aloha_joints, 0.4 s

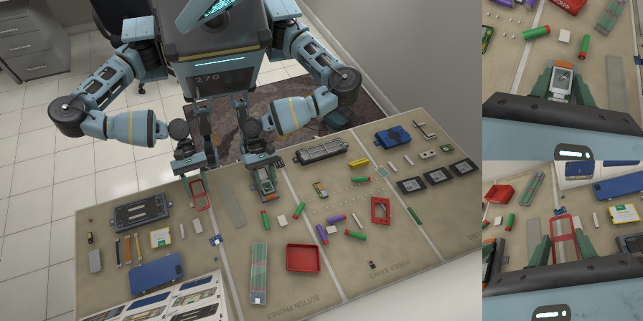R joints 120 45 -109 130 -156 72 94, 540 -152 91, 81 11 -58, 14 -99 1, 46. L joints 118 23 -110 116 -145 86 110, 542 81 46, 74 9 -67, 12 -99 0, 42. Torso joints 406. Camera 926 -66 869, -52 8 -85, 20 98 -3
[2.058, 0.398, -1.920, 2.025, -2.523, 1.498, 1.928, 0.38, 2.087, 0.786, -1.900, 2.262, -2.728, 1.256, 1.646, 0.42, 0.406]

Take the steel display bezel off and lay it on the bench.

[2.057, 0.398, -1.919, 2.025, -2.524, 1.498, 1.928, 0.25, 2.087, 0.786, -1.900, 2.262, -2.728, 1.257, 1.646, 0.33, 0.406]
